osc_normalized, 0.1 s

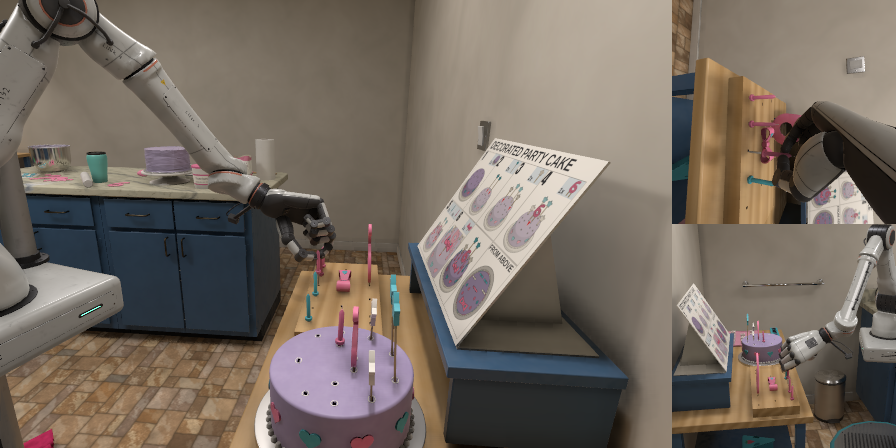R 514 445 970, 62 -33 -71, 54 84 8, 0, tips 24 52 155, 26 78 157, 9 62 100, -14 58 89, -30 56 80. Camera 827 -350 1306, -32 91 -28, 94 33 2

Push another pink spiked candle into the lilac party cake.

[0.001, -0.041, 0.092, -0.009, 0.026, 0.071, 1.00, 0.000, 0.000, 0.000, 0.000, 0.000, 0.000, 0.000, 0.000, 0.000, 0.000, 0.000, 0.000, 0.000, 0.000, 0.000]
